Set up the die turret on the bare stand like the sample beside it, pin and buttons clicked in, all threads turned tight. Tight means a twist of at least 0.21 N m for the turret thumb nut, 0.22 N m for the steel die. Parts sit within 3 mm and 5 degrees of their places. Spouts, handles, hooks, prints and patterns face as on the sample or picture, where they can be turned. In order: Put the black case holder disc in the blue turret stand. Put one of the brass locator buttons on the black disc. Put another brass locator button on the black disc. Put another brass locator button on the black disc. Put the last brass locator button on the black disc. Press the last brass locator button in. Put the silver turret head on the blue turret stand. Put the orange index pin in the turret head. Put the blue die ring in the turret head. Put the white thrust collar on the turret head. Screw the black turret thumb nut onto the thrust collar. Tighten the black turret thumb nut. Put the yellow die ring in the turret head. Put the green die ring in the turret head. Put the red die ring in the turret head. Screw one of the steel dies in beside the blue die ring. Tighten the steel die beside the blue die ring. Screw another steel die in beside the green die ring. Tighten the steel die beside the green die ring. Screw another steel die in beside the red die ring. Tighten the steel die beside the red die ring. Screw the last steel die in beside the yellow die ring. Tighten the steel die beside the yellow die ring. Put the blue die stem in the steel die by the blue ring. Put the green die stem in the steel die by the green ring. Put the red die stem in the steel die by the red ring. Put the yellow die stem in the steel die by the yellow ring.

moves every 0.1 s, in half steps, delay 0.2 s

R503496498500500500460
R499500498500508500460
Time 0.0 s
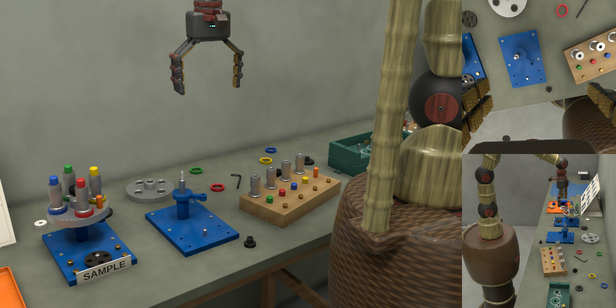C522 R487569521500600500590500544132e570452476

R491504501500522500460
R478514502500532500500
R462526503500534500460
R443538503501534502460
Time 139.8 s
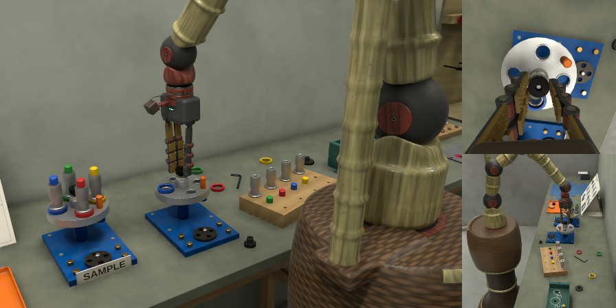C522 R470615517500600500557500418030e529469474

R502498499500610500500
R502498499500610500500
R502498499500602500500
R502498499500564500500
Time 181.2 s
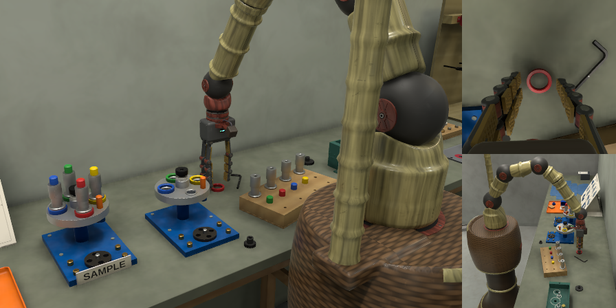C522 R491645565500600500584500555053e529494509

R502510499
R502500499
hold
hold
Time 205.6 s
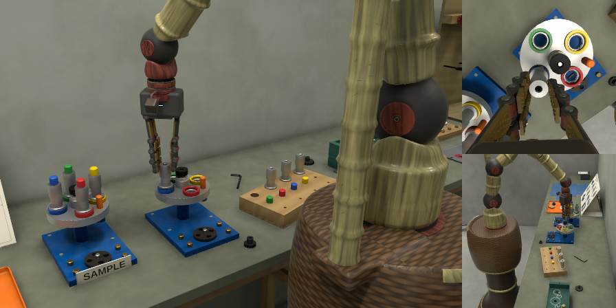C522 R461611510500600500598500481026e526468470

R502496496498610501500
R502496496500608500500
R502496496500608500500
R501496497500608500500
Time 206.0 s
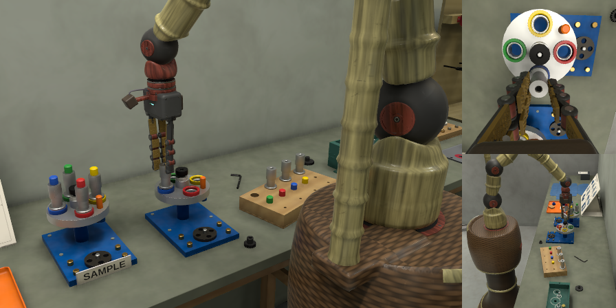C522 R461611510501600500546500411026e526469470

R501496497501610502500
R501496497501586502500
R502496499501542502500
hold
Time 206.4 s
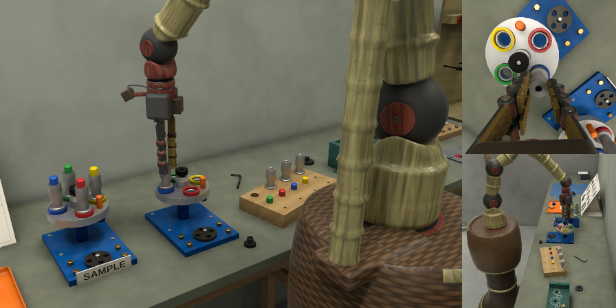C522 R461611510501600500471500404026e526469470

R502496499500502500500
R502496499500500500500
hold
R501496497500498500510
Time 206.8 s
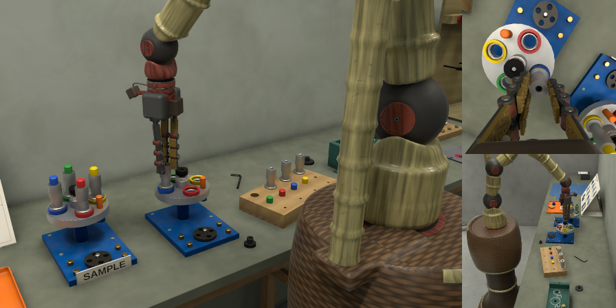C522 R461611510500600500461500408026e526469470

hold
hold
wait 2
R504496500
hold
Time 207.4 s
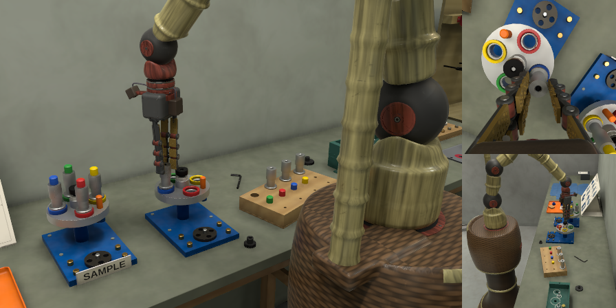C522 R461611510501600500461500408034e525469470

hold
R503498501500476500500
R502498499500434500500
R503496498500404500500
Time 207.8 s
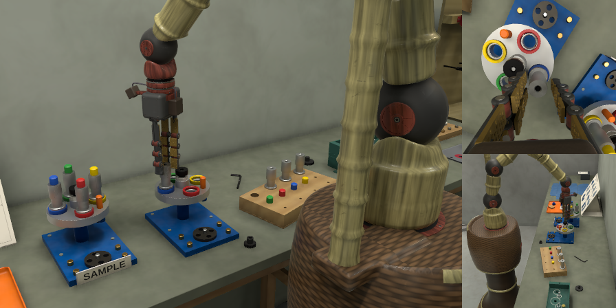C522 R461611510501600500461500408036e526469470

R503496498498394501500
R504496500498392501500
R503496501500390500500
R503496501500390500500
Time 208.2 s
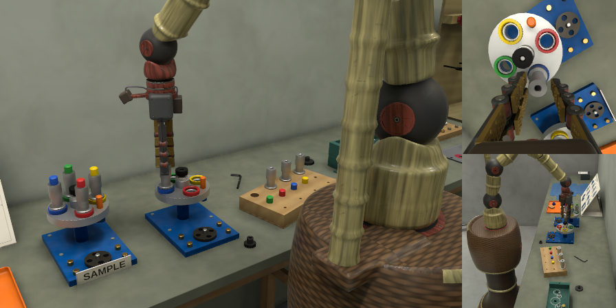C522 R461611510501600499530499405036e526469470

R503496498500392500500
R504496500500392500500
R504496500500392500500
R503496501498392501500
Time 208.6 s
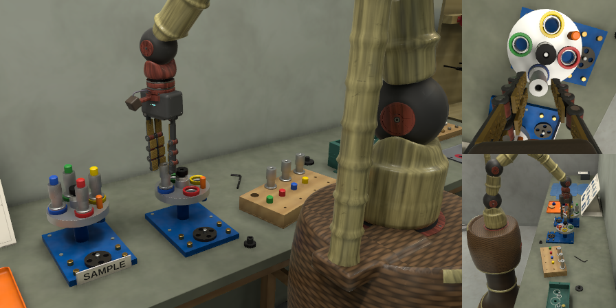C522 R461611510501600500589499455036e526469470

R503498501498390501500
R503498501500390500500
R503496501500392500500
R502496499500392500500
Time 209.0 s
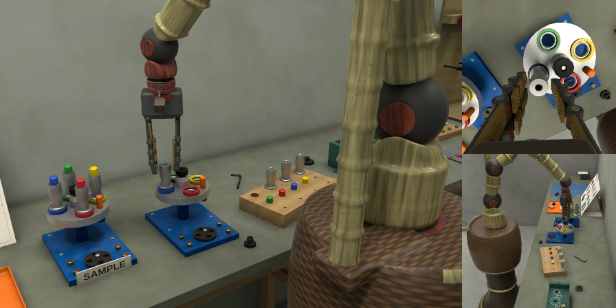C522 R461611510500600500595500533036e526469470

R503496501500392500500
R504498500500392500500
R503496501500392500500
R502496499500392500500
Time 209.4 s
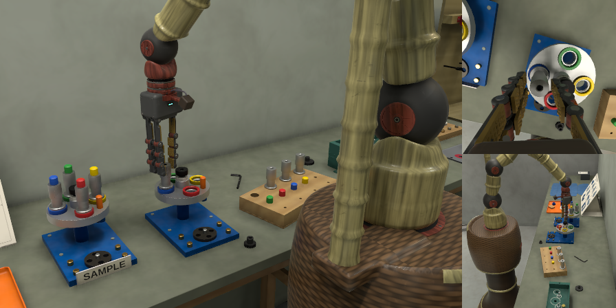C522 R461611510501600500543500590036e526469470

R502496499500390500500
R502498499500390500500
R502496499500392500500
R502496499500392500500
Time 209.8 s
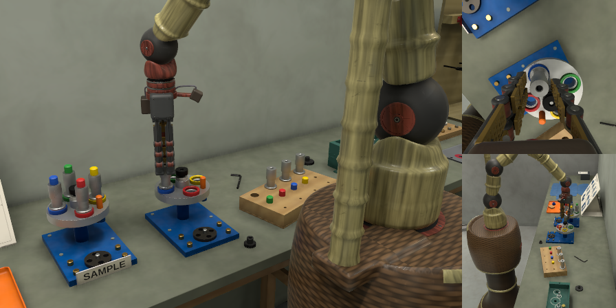C522 R461611510501600500465500594036e526469470

R504496500500392500500
R504498500500392500500
R502496499500392500500
R502496499498390501500
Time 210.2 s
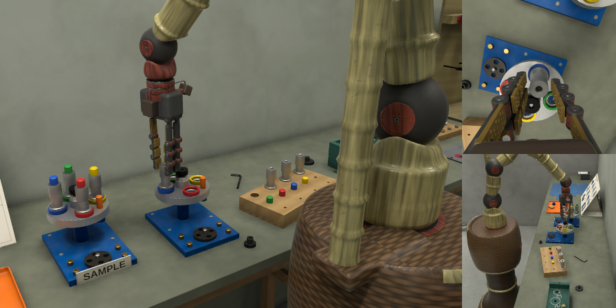C522 R461611510501600500409501541036e526469470

R502496499498390501500
R504498500500392500500
R503496498500392500500
R503496498500416500500
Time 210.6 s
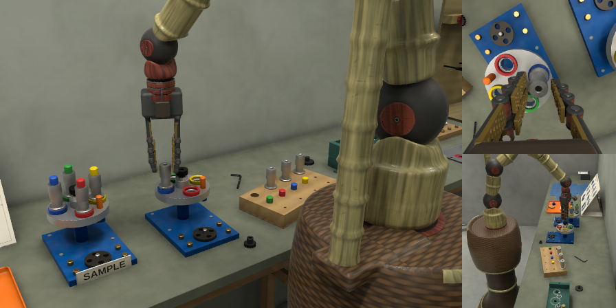C522 R461611510500600500407500463036e526469470

R502496499500458500500
R503496501500488500500
R503496501
hold
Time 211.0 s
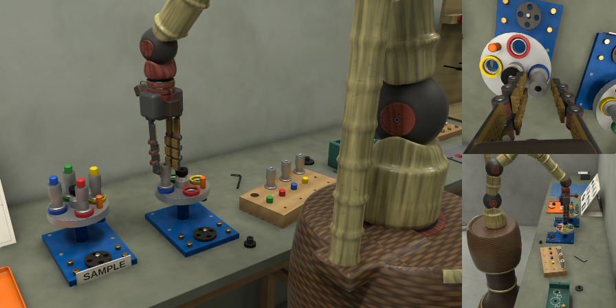C522 R461611510501600500435500424036e525469470

R503498498501502502464
hold
R503496498500500500500
hold
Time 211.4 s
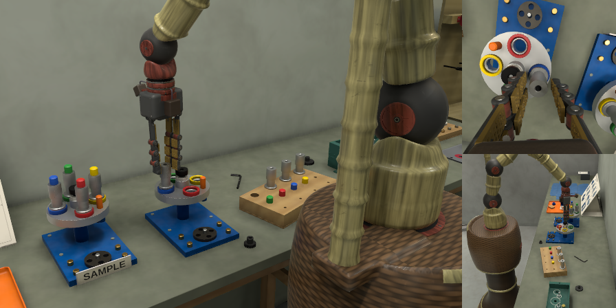C522 R461611510500600500435500424036e526469470

R503496501
hold
hold
hold
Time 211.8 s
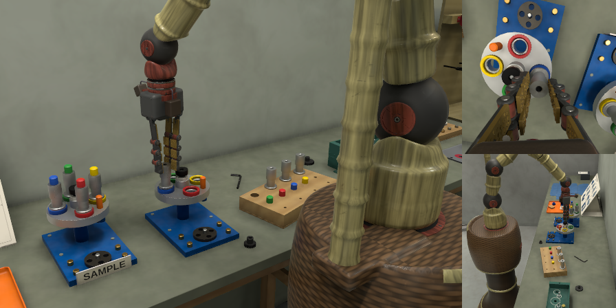C522 R461611510501600500435500424027e526469470

R502496499498524501500
R502496499500566500500
R502496499501596502500
R502496499501608502500
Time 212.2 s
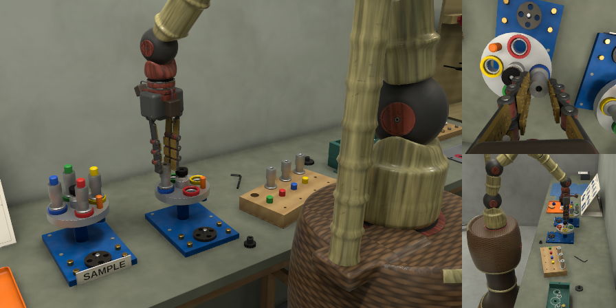C522 R461611510501600500426500433026e526469470

R502496499500610500500
R502496499500608500500
R502496499500608500500
R504496500500610500500
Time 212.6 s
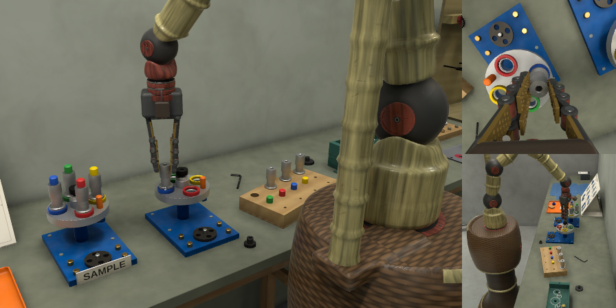C522 R461611510500600500400500495026e526469470

R504496500500610500500
R504496500500608500500
R504496500500608500500
R504496500500610500500
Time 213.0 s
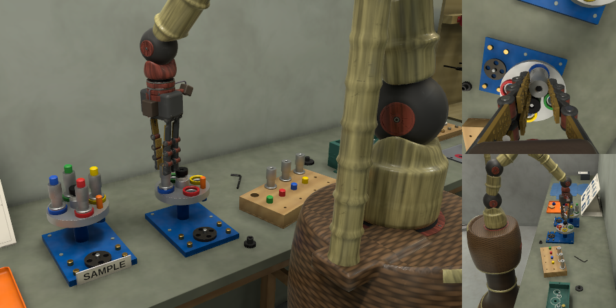C522 R461611510500600500426501568026e526469470

R505496497500610500500
R505496497500608500500
R505496497502608499500
R505496497502608499500
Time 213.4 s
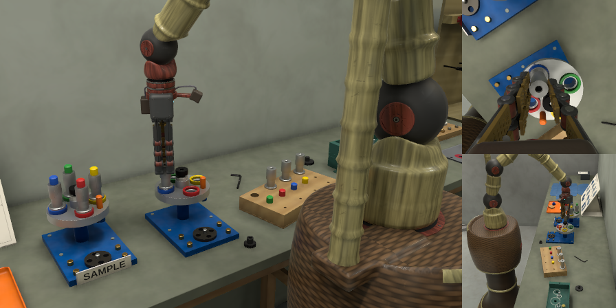C522 R461611510500600500507500600026e526469470

R505496497500610500500
R505496497500610500500
R505496497500608500500
R505496497500608500500
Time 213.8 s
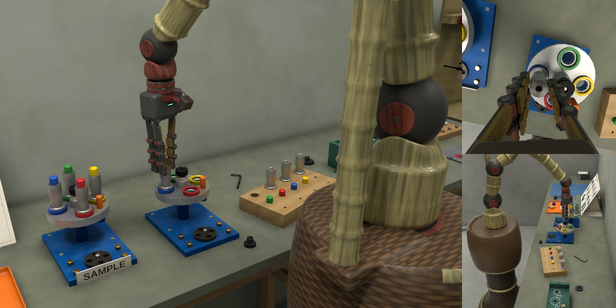C522 R461611510501600500576499565026e526469470

R504496495500608500500
R504498495500610500500
R502498496500610500500
R502498496500608500500
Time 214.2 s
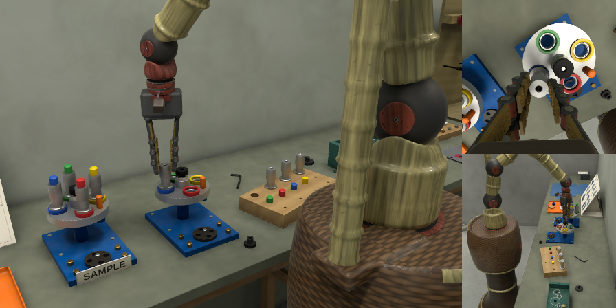C522 R461611510501600500600499501026e526469470

R502498496500608500500
R502498496501608502500
R502498496501610502500
R502496496501610502500
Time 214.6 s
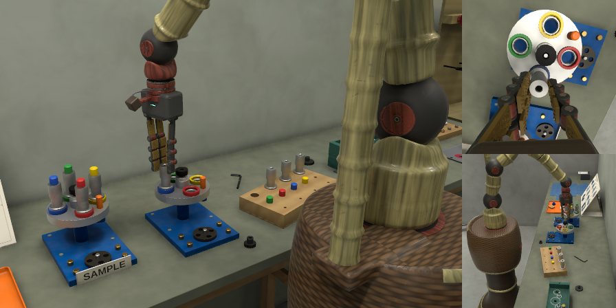C522 R461611510501600500563499423026e525469470

R502496496500608500500
R502496496500608500500
R502496496501586502500
R502496496501544502500
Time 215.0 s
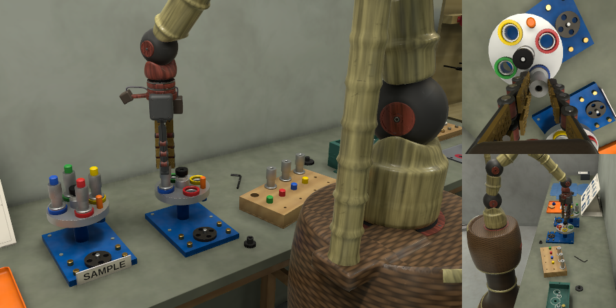C522 R461611510501600500489500401026e526469470

hold
R502496496500500500500
hold
R502496496500498500510
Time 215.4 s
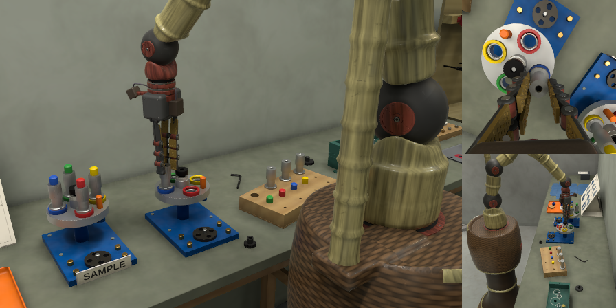C522 R461611510500600500460500408026e526469470

hold
hold
hold
hold
hold
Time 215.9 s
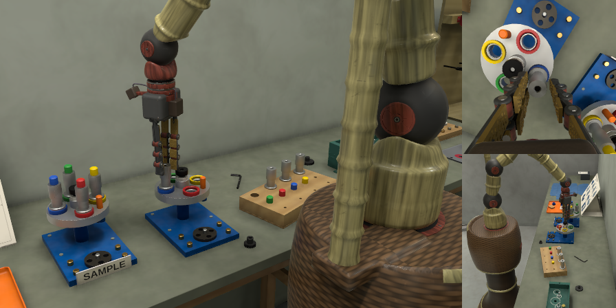C522 R461611510500600500461500408036e526469470

R504498502500476500500
R503498501500434500500
R502496499500402500500
R503496498500392500500
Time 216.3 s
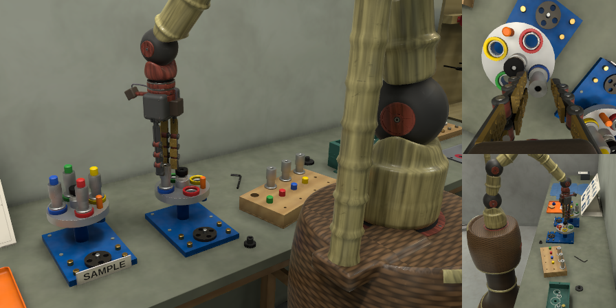C522 R461611510500600500481500402036e526469470

R504496500500390500500
R504496500500390500500
R503496501500390500500
R503496501500392500500
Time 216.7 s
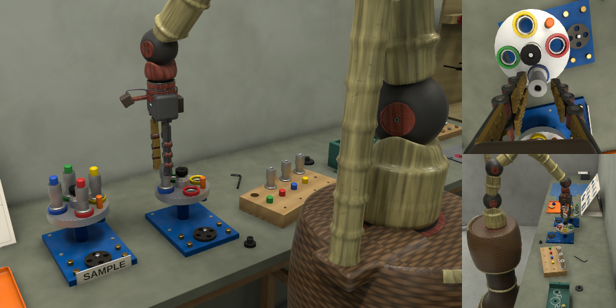C522 R461611510500600500558500418036e526469470

R503498501499392498500
R504496500499390498500
R503496498498390501500
R502496499498390501500
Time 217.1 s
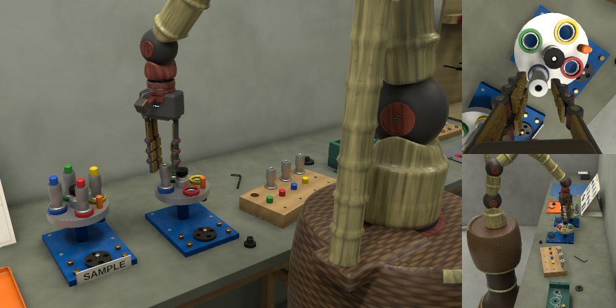C522 R461611510501600500599499484036e525469470

R503498501500390500500
R503498501500390500500
R504496500500392500500
R503496501500392500500
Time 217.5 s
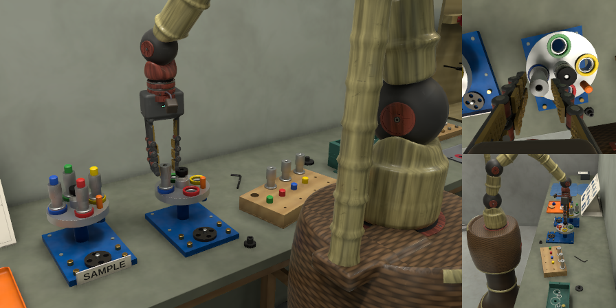C522 R461611510501600500580500560036e525469470

R503496501500390500500
R502496499500390500500
R502496499500390500500
R502496499500390500500
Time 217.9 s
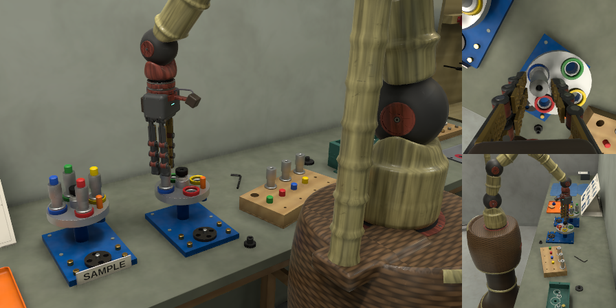C522 R461611510501600500512500599036e525469470

R503498501500392500500
R503498501500392500500
R504496500500414500500
R503496498500456500500
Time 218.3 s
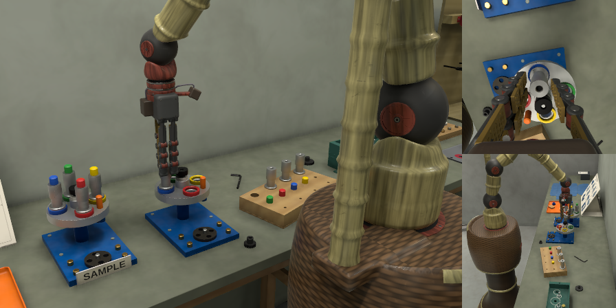C522 R461611510501600500446500584036e525469470

hold
hold
hold
R503496501500500500464
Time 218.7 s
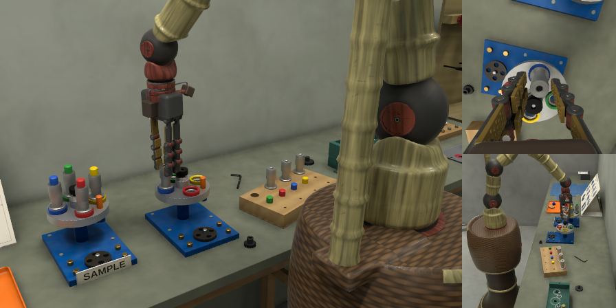C522 R461611510501600500424500564036e525469470

hold
hold
hold
hold
hold
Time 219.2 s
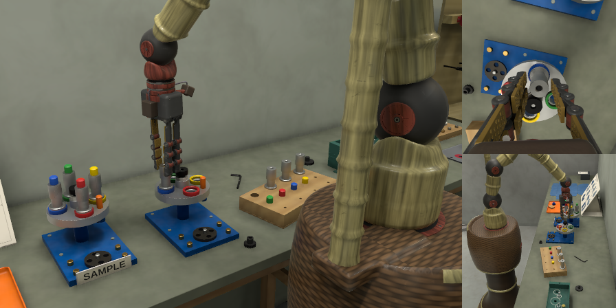C522 R461611510501600500423500564032e525469470

hold
hold
hold
hold
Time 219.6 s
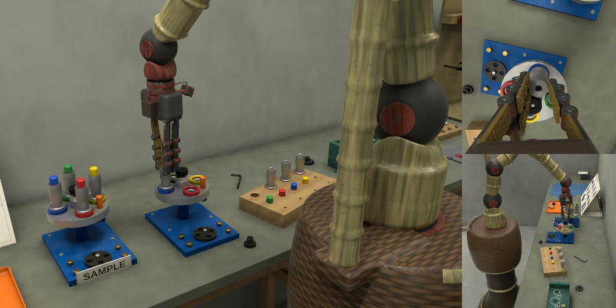C522 R461611510501600500423500564026e525469470

R503496498500524500500
R503498498500564500500
R503498498500594500500
R503496498500604500500
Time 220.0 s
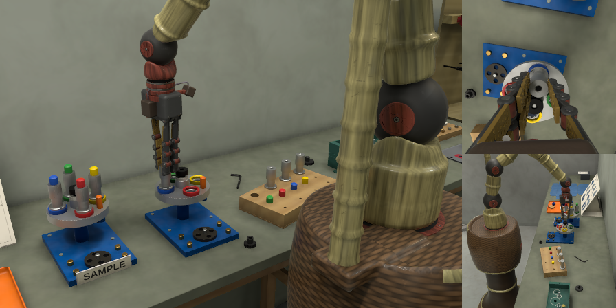C522 R461611510501600500432500573026e525469470

R503496498501604502500
R505496497501606502500
R505496497501606502500
R505496497500606500500
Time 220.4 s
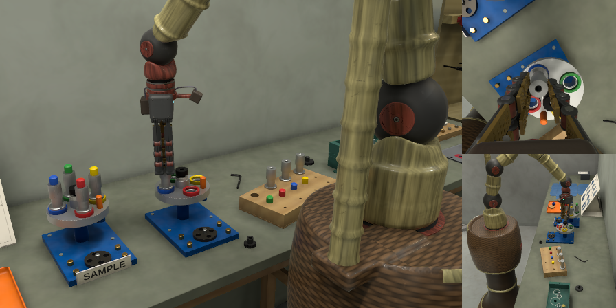C522 R461611510501600500509500600026e526469470

R503496498500606500500
R503496498500606500500
R503496498500606500500
R503498498500606500500
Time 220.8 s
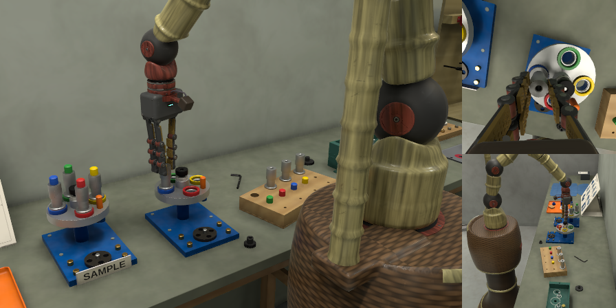C522 R461611510500600500569500572027e526469470

R503498498500584500500
R503498498500542500500
hold
hold
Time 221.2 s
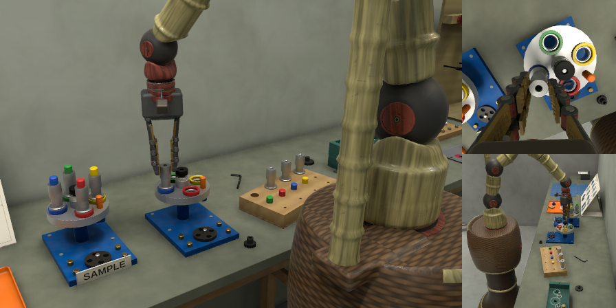C522 R461611510501600500599499516027e525469470

R503496498498526501500
R503496498500546500500
R504496500500534500500
R504498500500514500500
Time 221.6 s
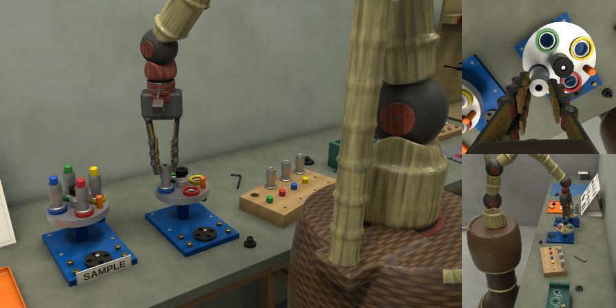C522 R461611510501600500600499500027e526469470

hold
hold
R504498500500518500500
R504498500500532500500
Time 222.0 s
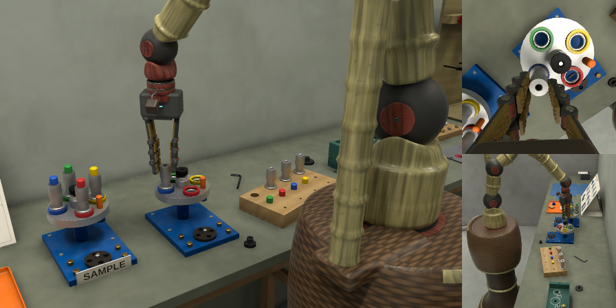C522 R461611510501600500600499493027e526469470

R504498500500524500500
hold
hold
R503496498500502500512
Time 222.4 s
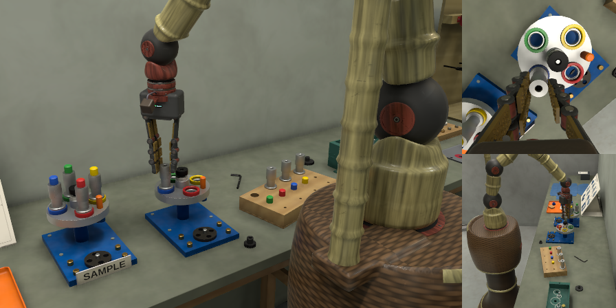C522 R461611510500600500598500479026e526469470

hold
hold
hold
hold
hold
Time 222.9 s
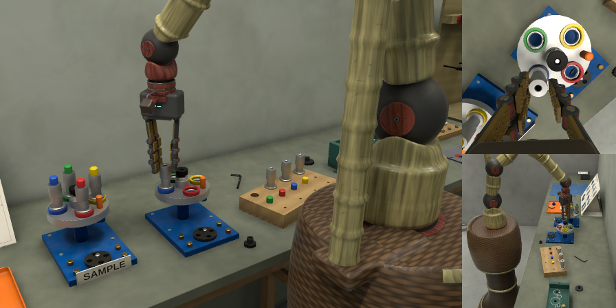C522 R461611510500600500598500478035e526469470

hold
R502486499
R504474500500498500500
R506458501500490500500
R512450504500480500500
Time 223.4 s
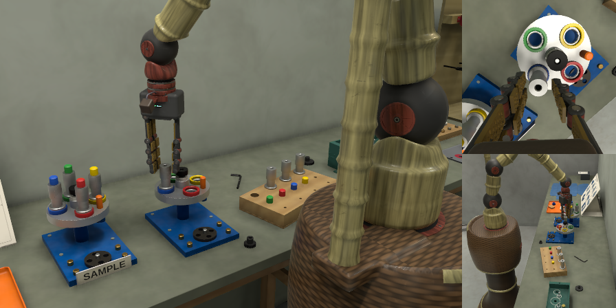C522 R461610510501600500598499478038e526468470

R522452512500472500500
R538464519500466500500
R551474529500464500500
R565484535500464500500
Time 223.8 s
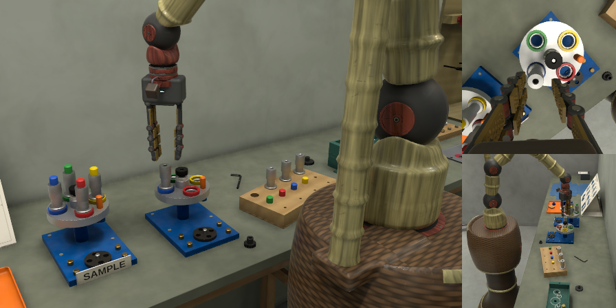C522 R464601512500600500600500494038e533463468

R576492542500466500500
R586500547499466498500
R591506551501466497500
R593510550502466499500
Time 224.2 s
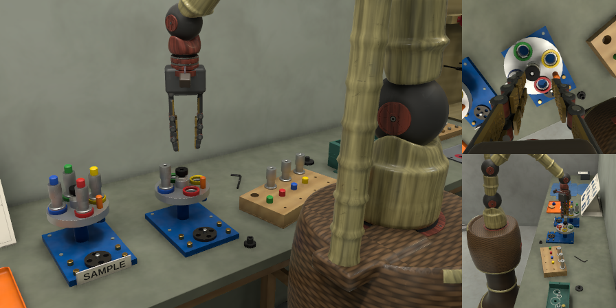C522 R478598520500600499598500520038e541461469

R593512550502466499500
R594516552502468499500
R592520553502468499500
R591524551501466497500
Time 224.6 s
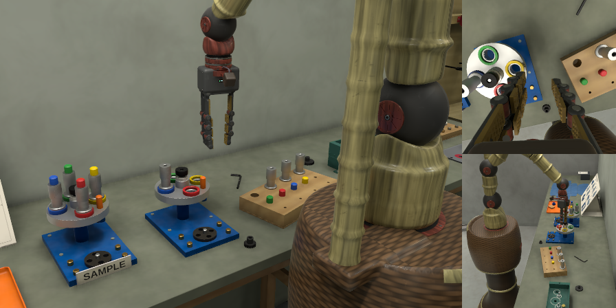C522 R495601529500600499591501541038e546460472

R589528548501466497500
R585530546502464499500
R575536540502464499500
R563540533502464499500
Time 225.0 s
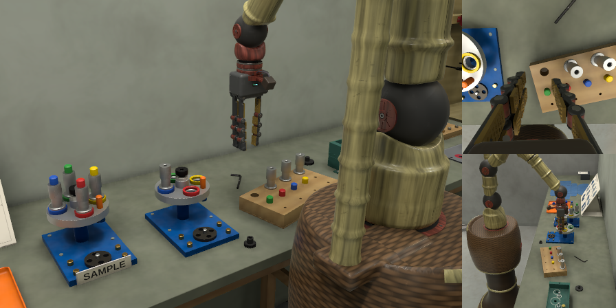C522 R516607541500600499577501564038e553463480

R546544525502464499500
R532544518502466499500
R518538510502474499500
R508528502502484499500
